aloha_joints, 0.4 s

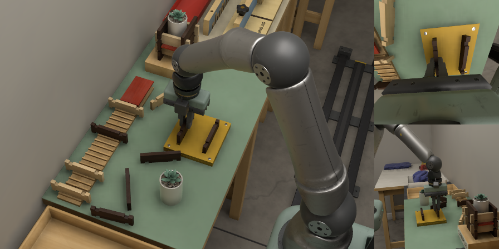R joints 6 21 -23 115 11 46 54, 444 -195 52, 0 0 -100, -100 0 0, 8. Torso joints 457. Camera 113 688 1135, 23 -61 -76, -93 -37 2
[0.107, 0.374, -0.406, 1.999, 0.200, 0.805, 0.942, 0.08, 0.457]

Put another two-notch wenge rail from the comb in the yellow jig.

[0.108, 0.378, -0.404, 2.000, 0.202, 0.801, 0.940, 0.00, 0.457]
